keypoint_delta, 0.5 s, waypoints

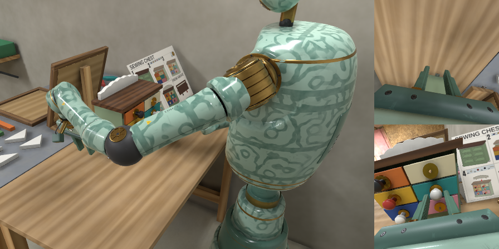R -79 590 1110, -89 11 43, 44 0 90, 36. L -303 571 822, 11 97 23, -90 0 45, 35. Base. Camera 716, 2 49 87, 100 -5 0

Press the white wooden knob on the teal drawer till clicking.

R490500505 L500500500 B500500500
